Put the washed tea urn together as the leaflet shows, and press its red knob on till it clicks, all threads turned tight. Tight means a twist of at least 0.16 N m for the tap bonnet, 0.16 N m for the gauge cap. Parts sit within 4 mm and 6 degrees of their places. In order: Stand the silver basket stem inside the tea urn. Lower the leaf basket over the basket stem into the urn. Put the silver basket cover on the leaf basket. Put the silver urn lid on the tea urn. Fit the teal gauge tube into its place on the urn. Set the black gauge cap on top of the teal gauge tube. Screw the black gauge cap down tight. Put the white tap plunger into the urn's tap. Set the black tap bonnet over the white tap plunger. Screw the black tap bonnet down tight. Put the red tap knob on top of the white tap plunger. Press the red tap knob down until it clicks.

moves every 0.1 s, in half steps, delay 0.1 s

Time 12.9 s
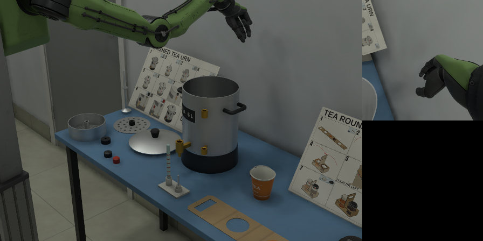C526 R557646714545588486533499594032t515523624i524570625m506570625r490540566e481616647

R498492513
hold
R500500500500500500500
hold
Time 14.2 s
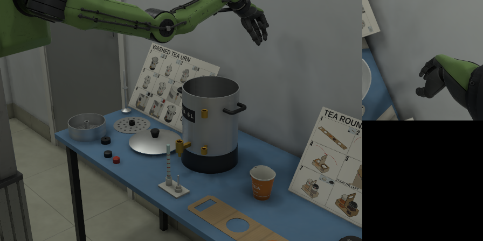C526 R572644687542588478546500589032t515523624i524570625m506570625r490540566e487614629

B500500429
R499500498 B500500425
R499500498 B500500422
B500500422
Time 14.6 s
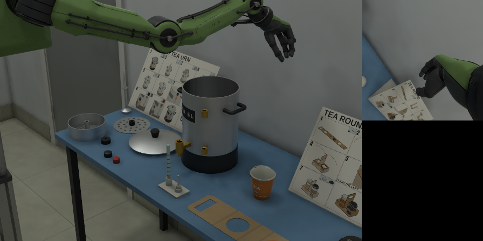C526 R585644642536588470564500577032t515523624i524570625m506570625r490540566e489614604

R500498500500500500500 B500500423
B500500425
R498500501 B500500429
R498500501 B500500435
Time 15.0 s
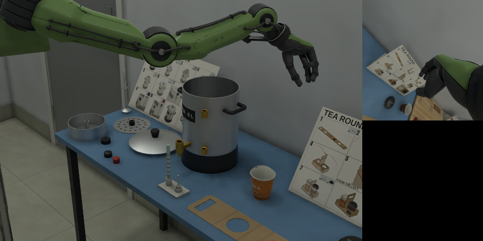C526 R587644587527588462582500557032t515523624i524570625m506570625r490540566e485614579

B500500441
B500500448
R501500502 B500500458
B500500468
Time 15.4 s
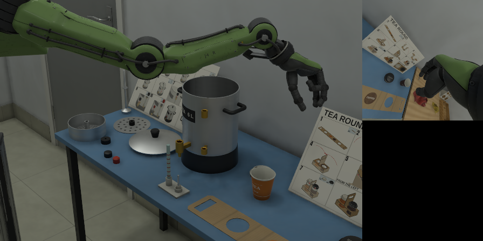C526 R581644554520588458590500544032t515523624i524570625m506570625r490540566e479614562

R499500504 B500500478
B500500489
R501500504 B495500497
B483500501
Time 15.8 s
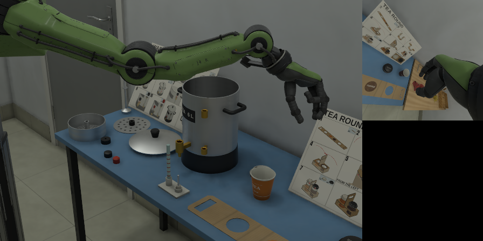C526 R579644546519588457592500540032t515523624i524570625m506570625r490540566e477614558

B468500501
B456500500
R485488499499500498500 B448500500
B445500500
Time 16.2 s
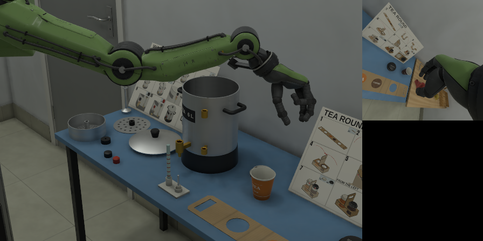C526 R564645546519588457592500540032t515523624i524570625m506570625r490540566e459614557

B448500500
B458500500
R506506500 B471500500
B486500500
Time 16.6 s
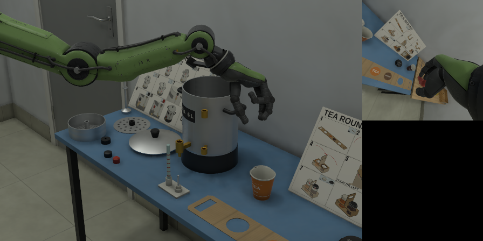C526 R541644544519588457592500540032t515523624i524570625m506570625r490540566e440614556

B497500503
B501500509
B501500517
B500500525
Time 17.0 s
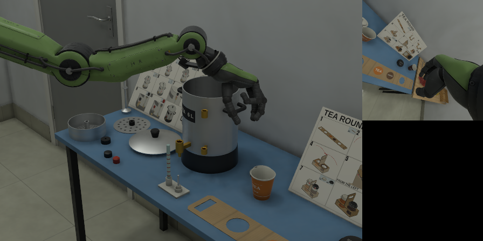C526 R543645547519588457591500542032t515523624i524570625m506570625r490540566e441614558

R495494504 B500500532
B500500539
B500500545
R503504503 B500500552
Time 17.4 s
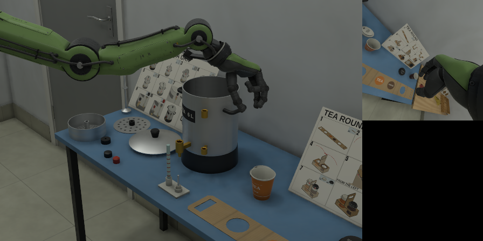C526 R547644569524588460586500551032t515523624i524570625m506570625r490540566e446614570

B500500557
R499498503500500500500 B500500563
B500500567
R499498503 B500500572
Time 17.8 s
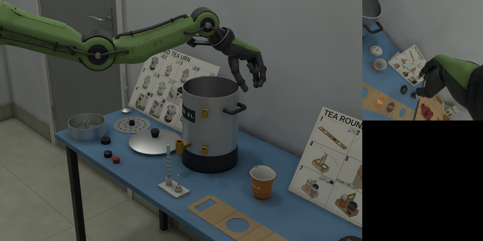C526 R550644607531588465575500566032t515523624i524570625m506570625r490540566e450614591

B500500575
B500500578
B500500580
B500500582
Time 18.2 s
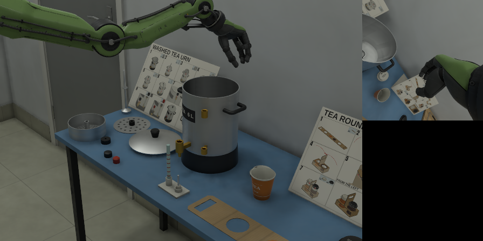C526 R544644656538588473558500581032t515523624i524570625m506570625r490540566e451614617

B500500582
B500500583
B500500582
B500500581
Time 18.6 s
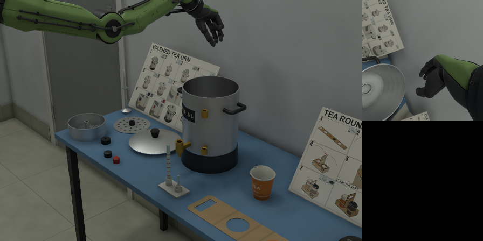C526 R522644711544588485533500594032t515523624i524570625m506570625r490540566e444614644

B500500579
B500500576
B500500573
B500500569
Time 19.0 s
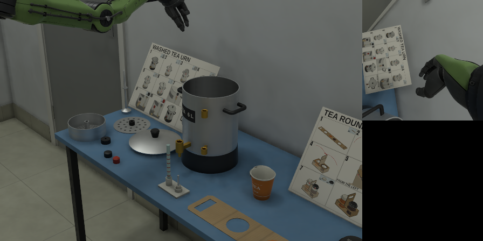C526 R496644746546588494513500599032t515523624i524570625m506570625r490540566e432614667

B500500564
B500500558
R500500500 B500500553
B500500547
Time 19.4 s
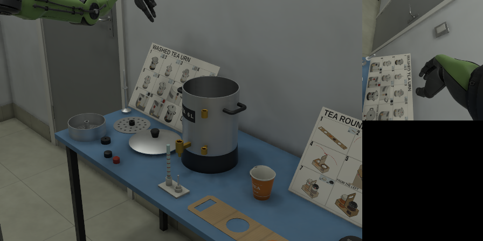C526 R466644773547588503494500600032t515523624i524570625m506570625r490540566e419614683

B500500540
B500500533
R501500497 B500500527
B500500519
